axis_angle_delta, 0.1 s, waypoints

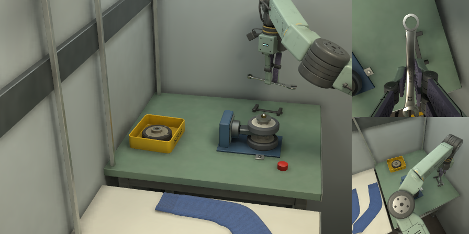R 664 -316 131, 0 1 -100, -49 -87 0, 13. Camera 726 1209 766, 14 -88 -45, -99 -14 -3

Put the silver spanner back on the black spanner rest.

position: 0.5 -1.9 -2.4; rotation: -0.03 -0.01 1.00 12.9; gripper: 0.0
